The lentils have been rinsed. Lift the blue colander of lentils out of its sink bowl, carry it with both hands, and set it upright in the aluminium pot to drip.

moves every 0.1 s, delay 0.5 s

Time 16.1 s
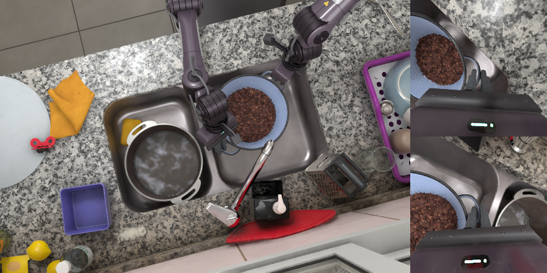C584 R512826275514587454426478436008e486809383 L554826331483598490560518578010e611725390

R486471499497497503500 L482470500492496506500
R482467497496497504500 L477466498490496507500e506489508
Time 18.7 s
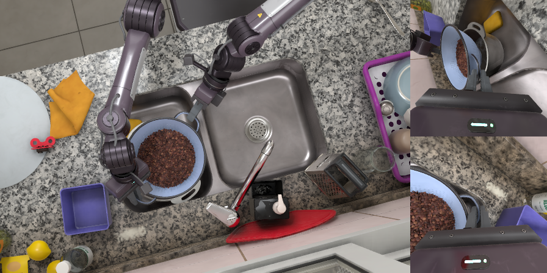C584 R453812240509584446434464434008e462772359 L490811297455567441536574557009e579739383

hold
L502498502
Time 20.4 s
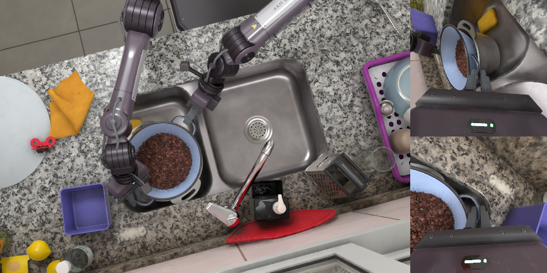C584 R451823238507582444435461435008e462774359 L488822296455567441536574556009e576751382

hold
hold
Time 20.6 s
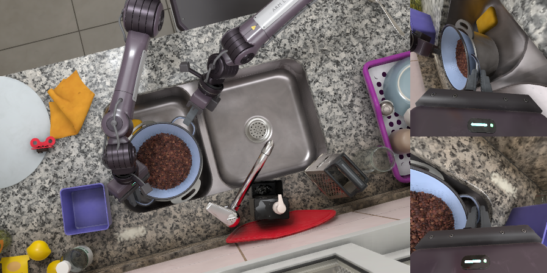C584 R451825238506582443435460435008e462773359 L487824296455567440536574556009e575752383

hold
R502497505500499500510 L501501502501500500510
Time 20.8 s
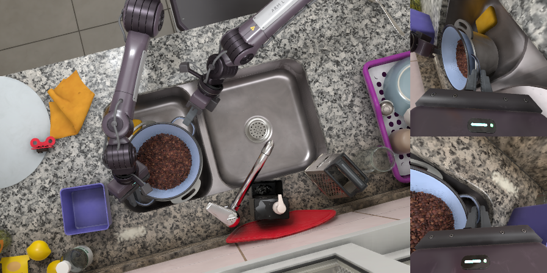C584 R451826238506582443435460435008e462772359 L487825296455566440536575556009e575753383

R501497504500499500507 L501501501501500500507
hold
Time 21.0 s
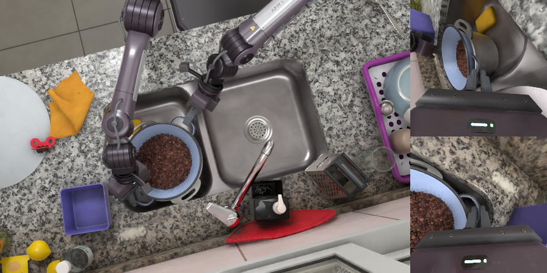C584 R451826238506582443435460435008e462772359 L487825296455566440536575556009e575753383

hold
hold
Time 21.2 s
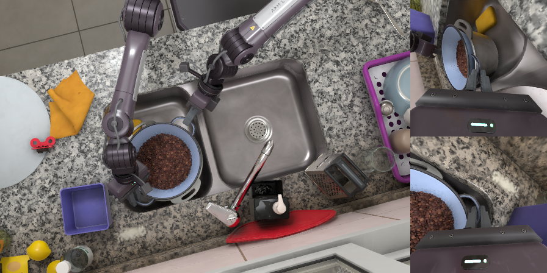C584 R451826238506582443435460435008e462772359 L487825296455566440536575556009e575753383

R501498505 L501500502
R502494506 L503497505
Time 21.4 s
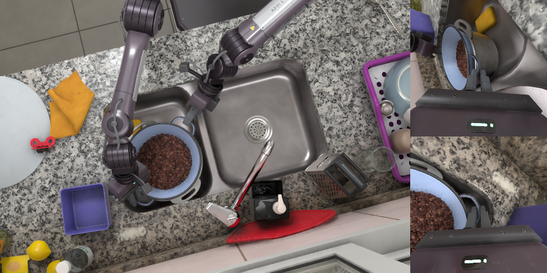C584 R451826238507582443435460435008e462772359 L487825296455567440536574556009e575753383

R504490507 L505494508
R506485509 L507489511
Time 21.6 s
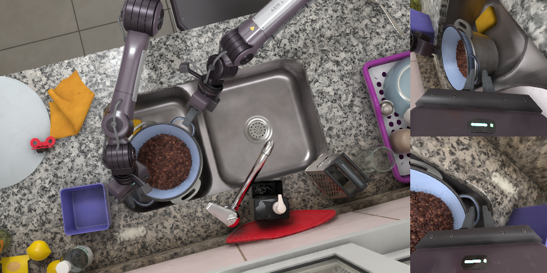C584 R451826238507582443435460435015e462770358 L487825296455567440536574556016e574754383

R507480510500500500540 L509485514
R506477512 L511481516
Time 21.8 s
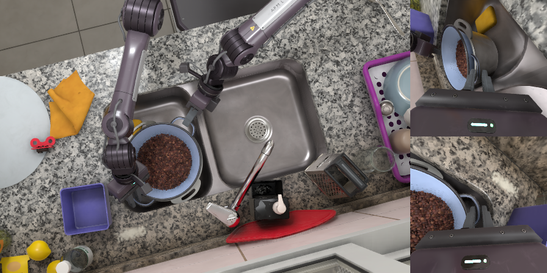C584 R451826238507582443435460435015e462770358 L487825296455567441536574557015e574754383

R505475514 L512479518500500500540
R502472516 L512476521
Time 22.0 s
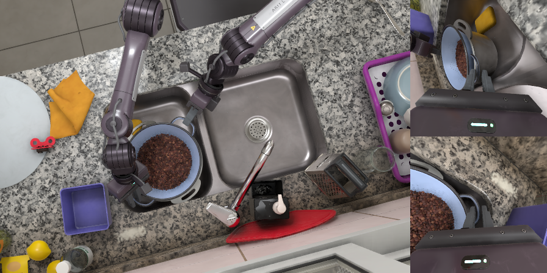C584 R451825238507582443435460435015e462772359 L488825297455567441536574557015e575753383

R500471517 L511473522
R498473516 L508474519
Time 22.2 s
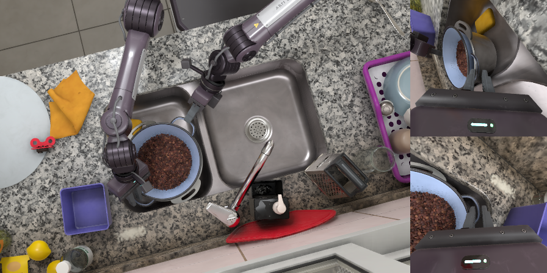C584 R452821239507582443435460435015e462775360 L489823299455567441536574557016e578751382

R498477513 L505478515
R499482510 L502483511
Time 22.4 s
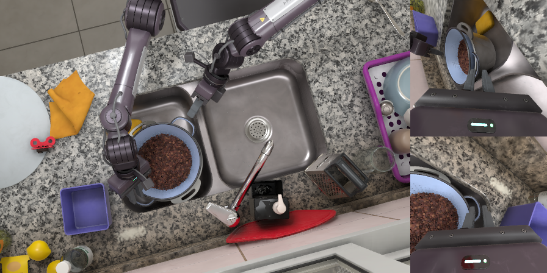C584 R453816242507582443435460435024e462779361 L491818303455567441536574557016e583748382

R500487508 L501487507
R500493505 L500493504
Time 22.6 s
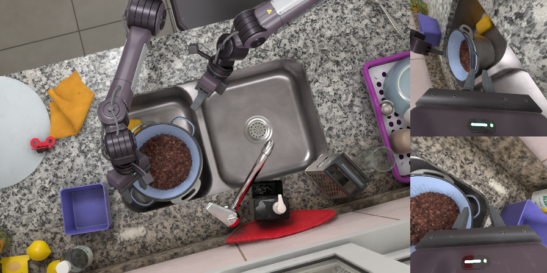C584 R453810245507582443435460435053e462782363 L494813307455567441536574557016e588744382

hold
L501499502
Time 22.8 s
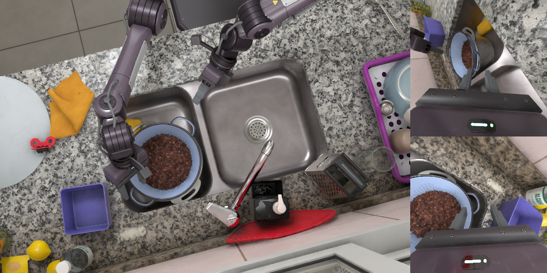C584 R452805248507582443435460435055e463784363 L495808311455567441536574557037e593741382

R501498502
hold
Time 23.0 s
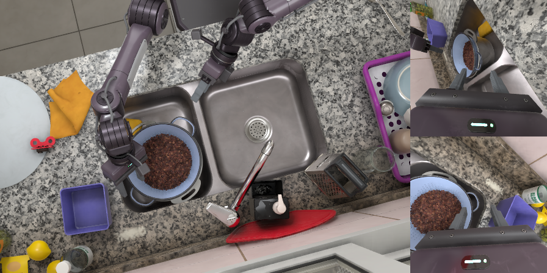C584 R452801250507582443435460435055e463784363 L496804313455567441536574557056e594739383

R501498502
hold
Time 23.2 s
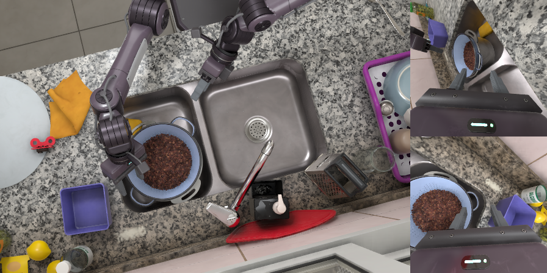C584 R452801250507582443435460435055e464784363 L496803313455567441536574557056e594738383

hold
hold
hold
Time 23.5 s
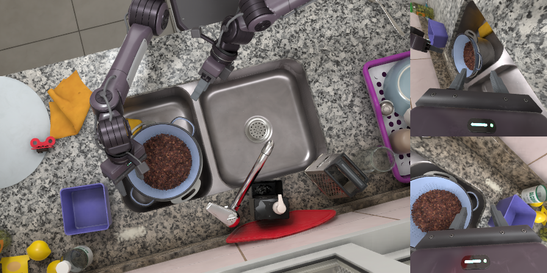C584 R451801250507582443435461435055e464784363 L496803313455567441536574557056e595738383

hold
hold
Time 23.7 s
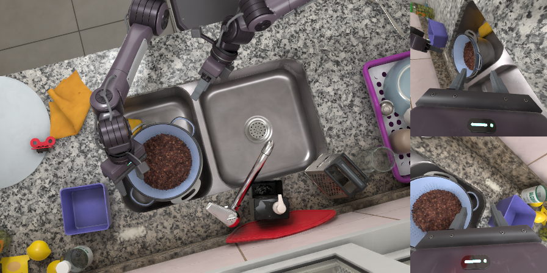C584 R452801250507582443435461435055e464784363 L496803313455567441536574557056e595738383

hold
hold
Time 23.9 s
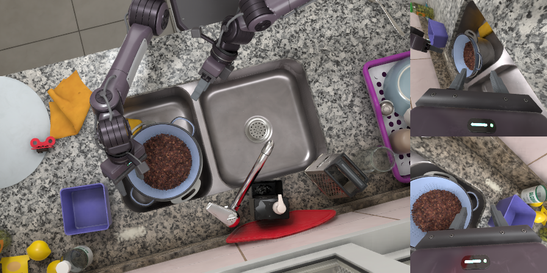C584 R451801250507582443435461435055e464784363 L496803313455567441536574557056e595738383

hold
hold
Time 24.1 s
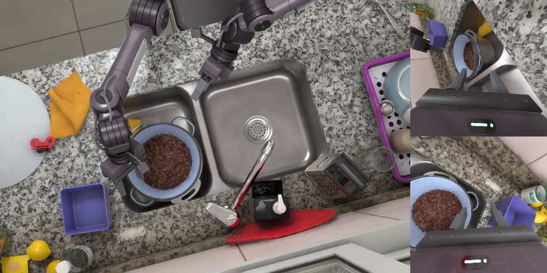C584 R451801250507582443435461435055e463784363 L496803313455567441536574557056e595738383

hold
hold
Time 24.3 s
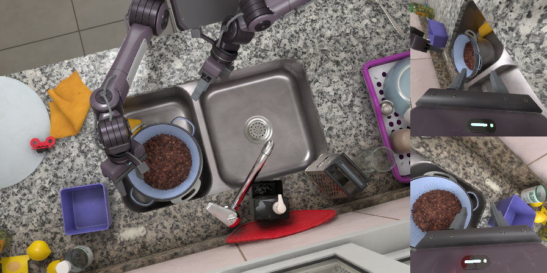C584 R451800250507582443435461435055e463784363 L496803313455567441536574557056e595738383

done
